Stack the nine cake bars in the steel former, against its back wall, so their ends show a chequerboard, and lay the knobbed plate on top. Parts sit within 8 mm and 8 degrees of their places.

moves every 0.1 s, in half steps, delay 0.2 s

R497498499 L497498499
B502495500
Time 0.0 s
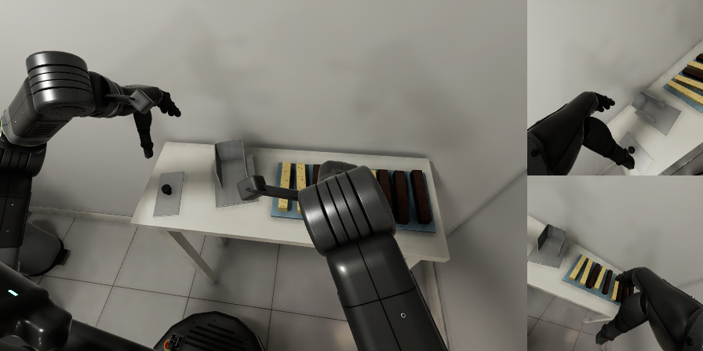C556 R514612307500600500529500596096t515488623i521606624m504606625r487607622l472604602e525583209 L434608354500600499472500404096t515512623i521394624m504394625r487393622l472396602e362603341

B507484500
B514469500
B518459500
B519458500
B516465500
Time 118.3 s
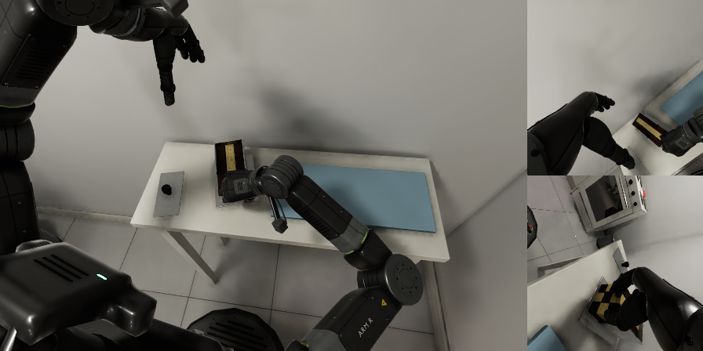C556 R467669349494587549401500487031t515523624i524569625m506569625r490540566l478539559e547657286 L455578357500600499471500404096t515512623i521394624m504394625r487393622l472396602e384574325

R502498504
R493498503
R492498502
R500498500
hold
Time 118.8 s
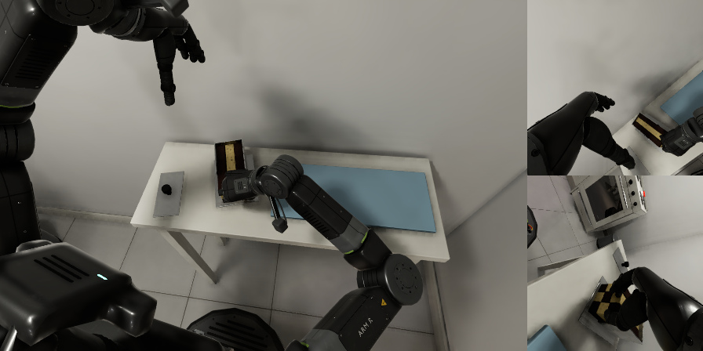C556 R467669350493587549401500487031t515523624i524569625m506569625r490540566l478539559e547657287 L455578357500600499471500404096t515512623i521394624m504394625r487393622l472396602e384574325

hold
hold
hold
R500490482
R501476469t500497500i500504500m500504500
R494452468500502500500t500495500i500505500m500505500
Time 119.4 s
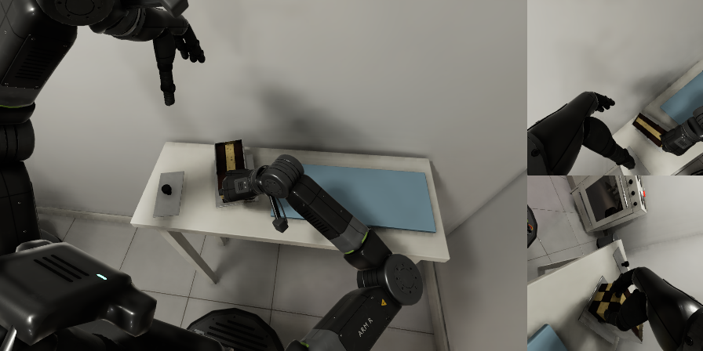C556 R467669350493587549401500487031t515523624i524569625m506569625r490540566l478539559e547657286 L455578357500600499471500404096t515512623i521394624m504394625r487393622l472396602e384574325

R483434479498506501500
R467448496492516502500m500502500
R453476509486526504500
R444498518483530506500
R441502519483532506500
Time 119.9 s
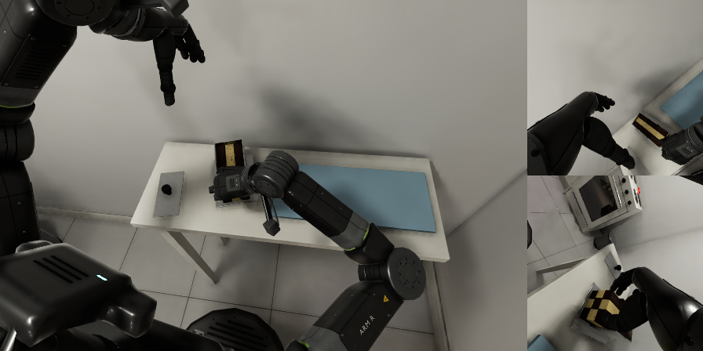C556 R464658345496588547400498495041t515519624i524574625m506575625r490540566l478539559e547651289 L455578357500600500471500404096t515512623i521394624m504394625r487393622l472396602e384574325

R439502520485532505500
R438502518486532507500
R441504519486532507500
R441504519486534507500
R441506521485534505500
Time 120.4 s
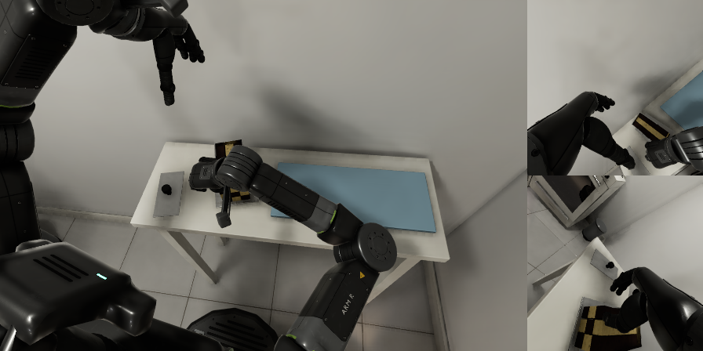C556 R449659350503594533403495523041t515519624i524574625m506575625r490540566l478539559e536648300 L455578357500600499471500404096t515512623i521394624m504394625r487393622l472396602e384574325

R440504522485532505500
R441504521485532505500
R441504519486532507500
R441506519486532507500
R443506520486532507500
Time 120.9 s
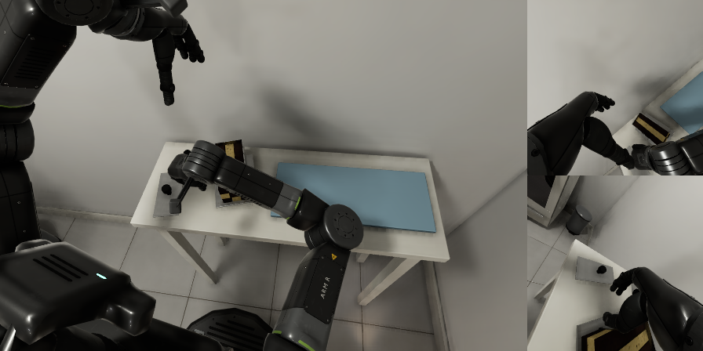C556 R434661355506598518414496551041t515519624i524574625m506575625r490540566l478539559e521646309 L455578357500600499471500404096t515512623i521394624m504394625r487393622l472396602e384574325

R443508520485532505500e440486522
R441512519486530504500e439484520
R431520522493520503500e442470517
R425528524e445456515
R441522519e459452511
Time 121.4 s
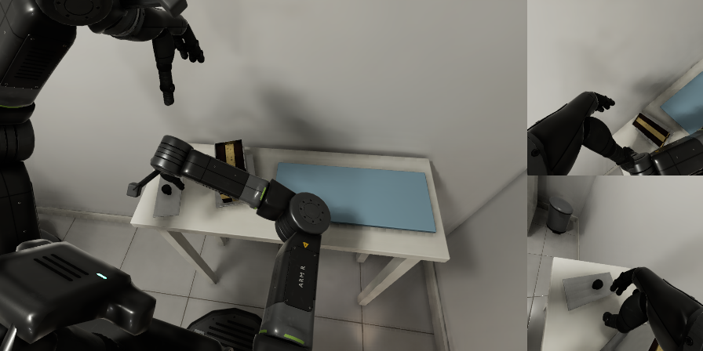C556 R419665360504600503431500572041t515519624i524574625m506575625r490540566l478539559e505643315 L455578357500600499471500404096t515512623i521394624m504394625r487393622l472396602e384575325

R461516512e474464506
R482506504e487474502
R493504499e496482500
R499500498
hold
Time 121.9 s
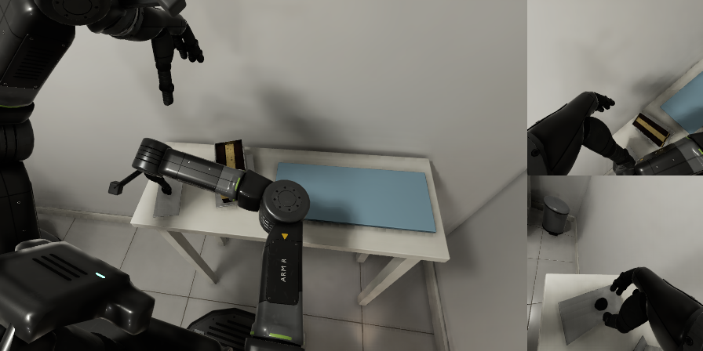C556 R408669364504600503432500573041t515519624i524574625m506575625r490540566l478539559e496634318 L455578357500600499471500404096t515512623i521394624m504394625r487393622l472396602e384574325

R502498499500500500500
R501496497
hold
R501500497
R501510497e504496500
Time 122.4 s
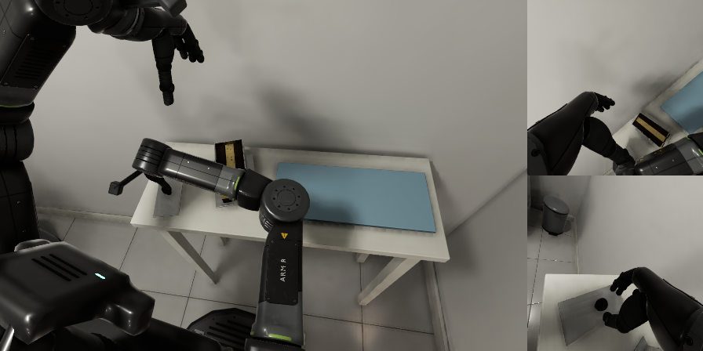C556 R407670364504600503432500573041t515519624i524574625m506575625r490540566l478539559e496633317 L455578357500600499471500404096t515512623i521394624m504394625r487393622l472396602e384574325

R501520497e504490500
R501526497e506494499
R502528499e504504498
R501530497
R503526496t500506500i500495500m500495500
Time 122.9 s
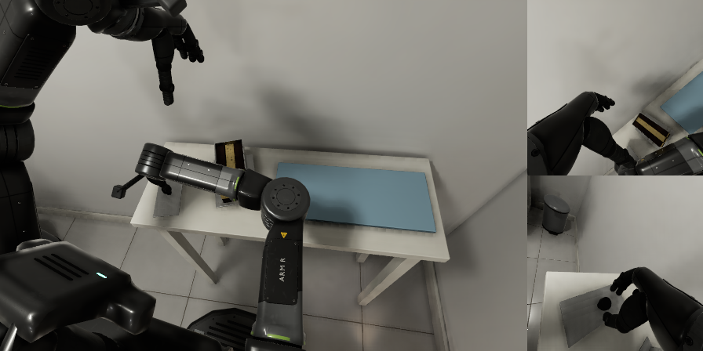C556 R407674364504600503432500573041t515519624i524574625m506575625r490540566l478539559e496631317 L455578357500600499471500404096t515512623i521394624m504394625r487393622l472396602e384575325

R501518497t500512500i500489500m500489500
R502512499t500512500i500488500m500488500
Rt500503500i500498500m500498500
Rt501512496i499495498m500495497r500500498l501501498
Rt502524491i498489496m500490495r500500497
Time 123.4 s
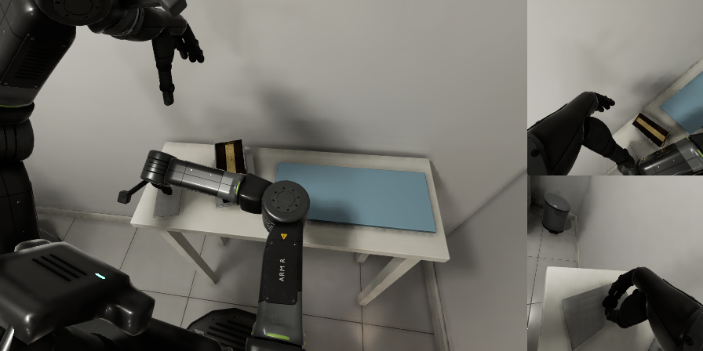C556 R407680364504600504432500573021t515528625i524565626m506564625r490540566l478539559e496634317 L455578357500600499471500404096t515512623i521394624m504394625r487393622l472396602e384574325

Rt503528489i498485495m499487495r500500497l501500497
R501498497r500500497l501500497
Rt503527489i498485495m500487495r500500497
Rr500500497l500500498
Rr500500497l500500498
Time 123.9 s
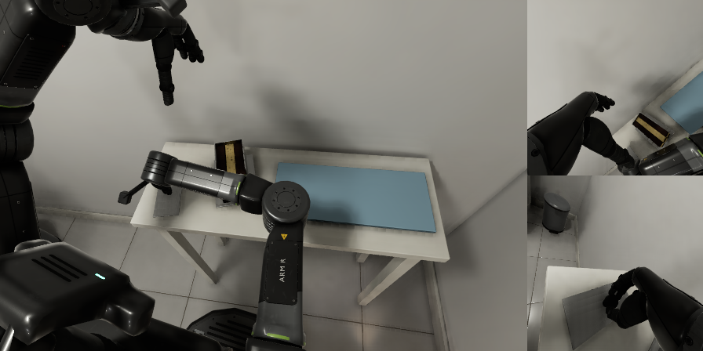C556 R407680364504600504432500573018t515531623i524564625m505564624r490540562l479539556e496634317 L455578357500600499471500404096t515512623i521394624m504394625r487393622l472396602e384574325

Rt502526490i497486496l500500498
Rt502525490m499488495r500501497l500501498
R499496498t502524491i498487496m499489495
R501478497t502523492m500489496l500501499
R501454497t502522492i498488496m500490496r500501499l500501499
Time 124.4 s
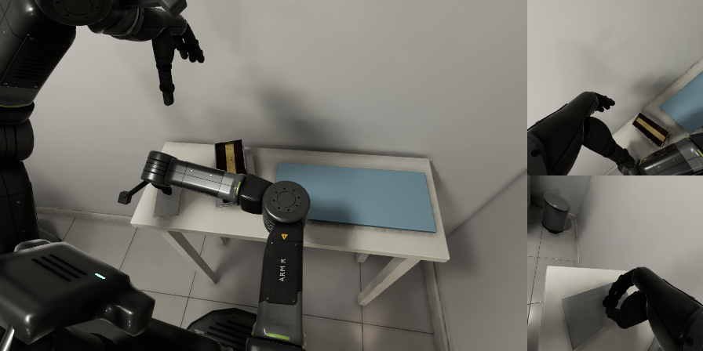C556 R407680364504600504432500573018t515531624i524564625m506564625r490541557l479540552e496634317 L455578357500600499471500404096t515512623i521394624m504394625r487393622l472396602e384574325

R501420497t502521493e501438497
R504398498t502520493i498489496r500501499l500501499e498404492
R516386501m500491496r500501499e505400487
R533392504500500500500t502519493e516414482
R566424509500498496500e542448480
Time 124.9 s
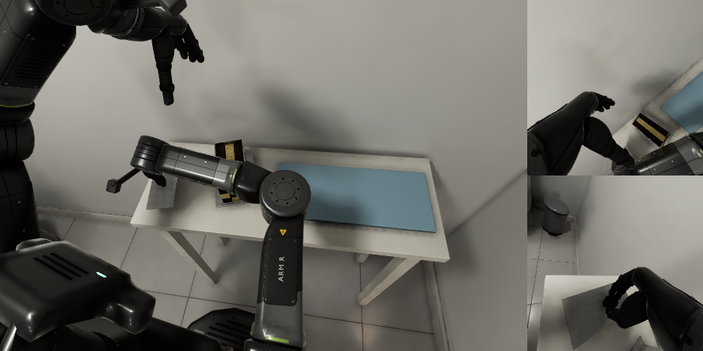C556 R408661364504600504432500573018t515531624i524564625m506564625r490542556l478542551e497618316 L455578357500600500471500404096t515512623i521394624m504394625r487393622l472396602e384574325

R595456513501494493500t502521493i498488496m500490496r499501500e562478482
R612484516500494491500t502522492e576504482
R614494517500494491500e575510480
R613494515500494491500e568508479
R612496513500494491500e566506475
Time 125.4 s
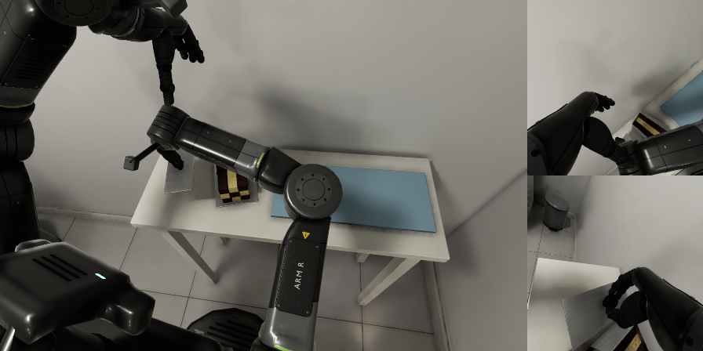C556 R428651368509600504430503571018t515531624i524564625m506564625r490543556l478542551e508612312 L455578357500600499471499404096t515512623i521394624m504394625r487393622l472396602e384575325

R608500513500496491500
R597504514501496493500
R571506510
R545504507
R521502501
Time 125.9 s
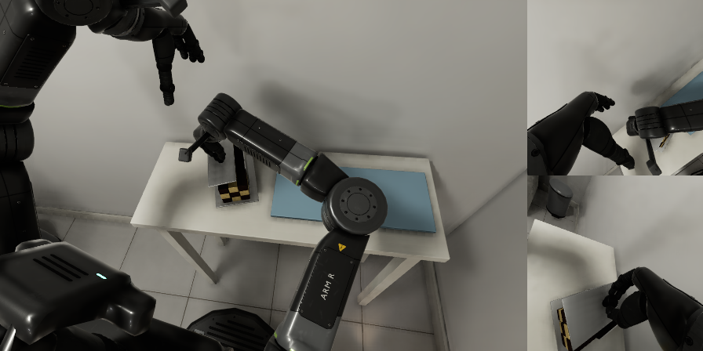C556 R456652372515599505427508568018t515531624i524564625m506564625r489543556l478542551e527616305 L455578357500600499471500404096t515512623i521394624m504394625r487393622l472396602e383574325

R511498499
hold
hold
hold
R497496499502500495500
R497498499503500492500
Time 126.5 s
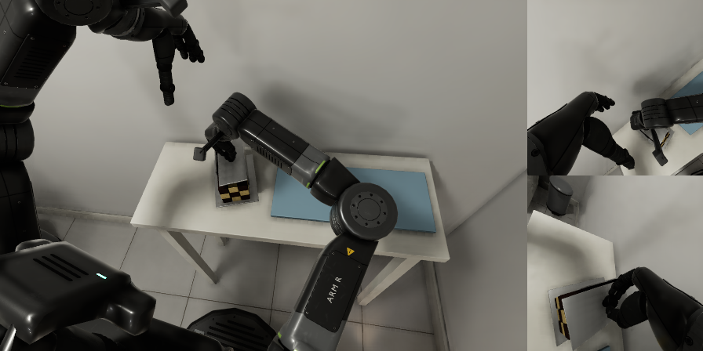C556 R460653373515599505427508568018t515531624i524564625m506564625r489543556l478542551e529617304 L455578357500600499471500404096t515512623i521394624m504394625r487393622l472396602e383574325

R497500499
R496504497
R496506497
R494508496
R494508496
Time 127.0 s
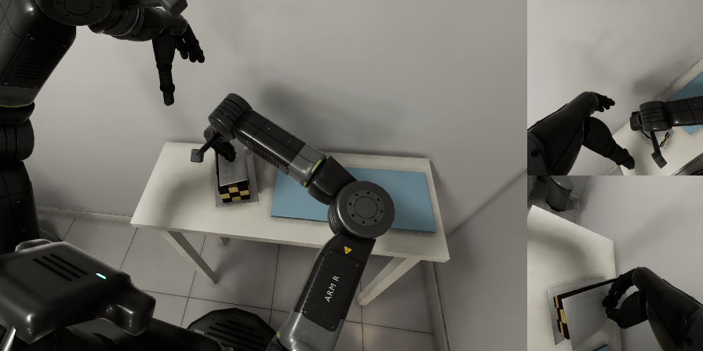C556 R459654373519598506427509568018t515531624i524564625m506564625r489543556l478542551e527616305 L455578357500600499471500404096t515512623i521394624m504394625r487393622l472396602e383574325

R492506497
R495506498501500502500
R498506496501500506500
R504506498499500512500
R508506498498500514500
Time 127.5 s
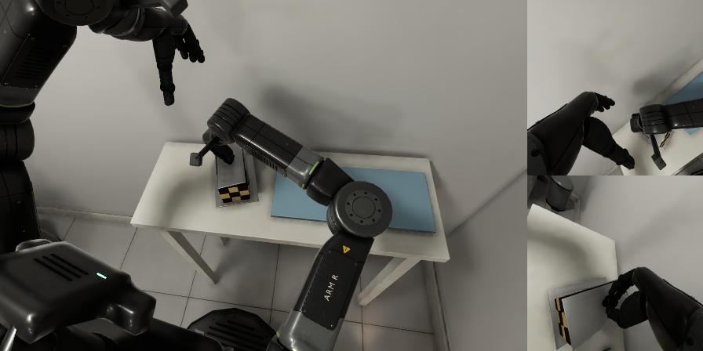C556 R458656373518598507427509568018t515531624i524564625m506564625r489543556l478542551e527617305 L455578357500600499471500404096t515512623i521394624m504394625r487393622l472396602e383574325

R509506500498500514500
R507504501499502512500e514512493
hold
R500498500499500503500
hold
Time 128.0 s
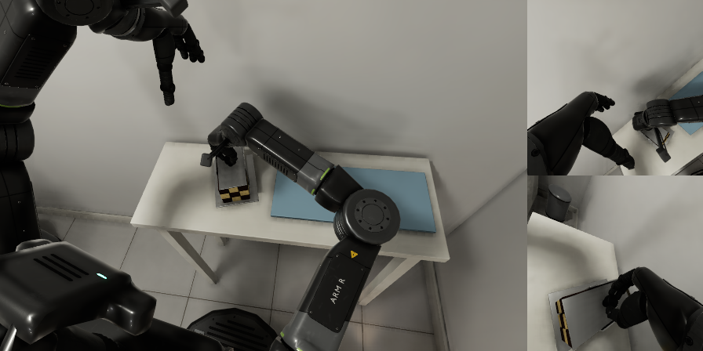C556 R459659373508600505427502568018t515531624i524564625m506564625r489543556l478542551e531622304 L455578357500600499471500404096t515512623i521394624m504394625r487393622l472396602e384574325

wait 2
R499498498t501511497i499494498m500495498
R500498500t500499500i500499500m500499500
Ri500501500m500501500
Rt500499500i500502500m500502500
R499496498t500499500i500502500m500503500
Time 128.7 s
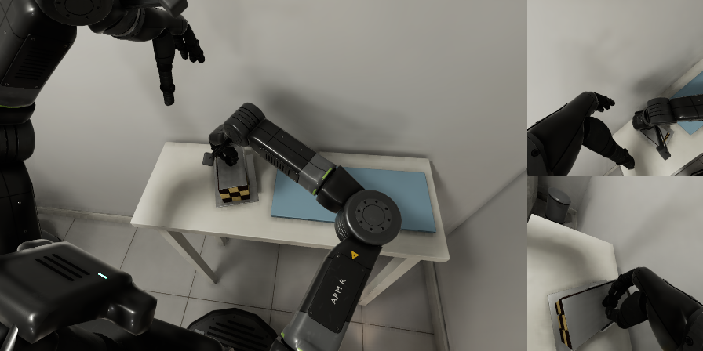C556 R459659374506600505427501568022t515528624i524565625m506565625r489543556l478542551e531622304 L455578357500600499471500404096t515512623i521394624m504394625r487393622l472396602e384575325

R499490498t500498500i500503500m500503500
R499472498t500491500i500508500m500508500r500498503l500499503
R500452496t500486500i500513500m500513500r501497504
R503426483t500483500i500517500m500516500r500498506l501498506
R509412467t500485500i500515500m500515500r500500504l501499503e508454483
R522420439t500490500r500500502l500500503
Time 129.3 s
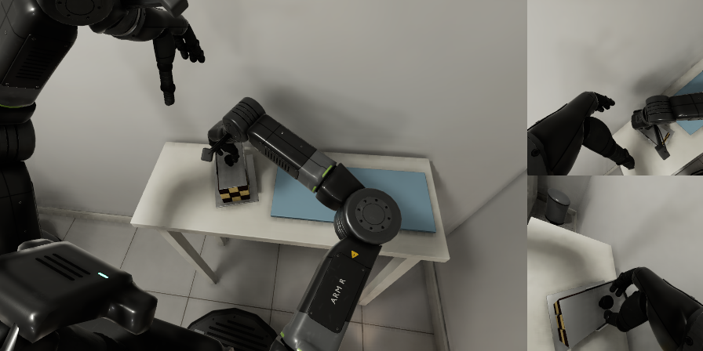C556 R460653373506600505427501568045t515517624i524577625m506577625r490540560l478541554e531618303 L455578357500600499471500404096t515512623i521394624m504394625r487393622l472396602e384575325

R534442413r500500502l500500502
R541460401r500500502
R539466406r500500502
R529474426r500500502l501500501
R516484450
